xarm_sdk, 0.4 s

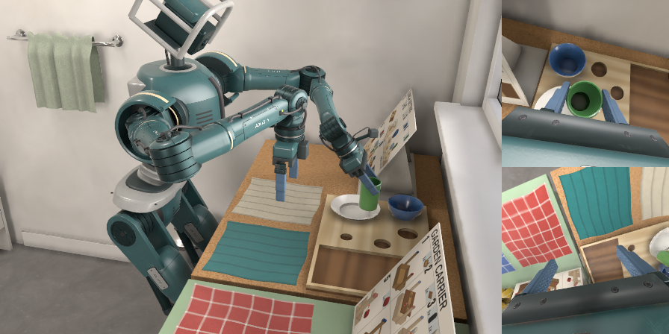R 404 -219 1027, 0 0 -100, 0 100 0, 110. L 588 90 896, 63 4 -78, 6 -100 0, 57. Base. Camera 657 -1284 1616, -28 85 -45, 95 31 0
right.set_servo_cartesian([403.6, -218.7, 1027.1, -180.0, 0.0, 180.0])
right.set_gripper_position(850)
left.set_servo_cartesian([588.4, 90.4, 896.2, -179.7, -39.1, 3.1])
left.set_gripper_position(439)
base.move(0.0, 0.0, 0.0)

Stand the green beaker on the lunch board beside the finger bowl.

right.set_servo_cartesian([403.6, -218.8, 1027.1, -180.0, 0.0, 180.0])
left.set_servo_cartesian([625.3, 43.0, 892.3, -180.2, -39.8, -5.3])
left.set_gripper_position(365)
base.move(-0.1, -0.1, 0.0)
